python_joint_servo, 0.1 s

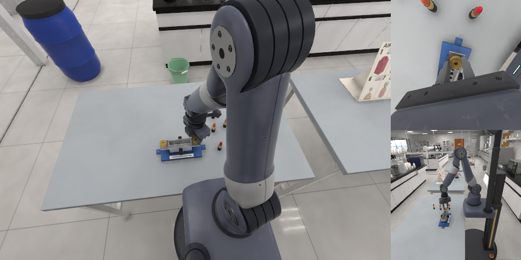R joints -18 28 117 0 35 77, 357 98 98, 0 0 -100, -85 -52 1, 29. Torso joints 575. Base. Head -7 58. Camera 9 146 735, 52 -6 -85, -12 -99 0
arm.servo_j([-0.321, 0.493, 2.042, -0.004, 0.612, 1.348])
arm.gripper.move(0.029)
torso.move(0.575)
base.move(0.000, 0.000, 0.000)
head.move(-0.121, 1.018)

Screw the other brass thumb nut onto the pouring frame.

arm.servo_j([-0.325, 0.492, 2.046, -0.009, 0.604, 1.870])
arm.gripper.move(0.025)
head.move(-0.121, 1.017)
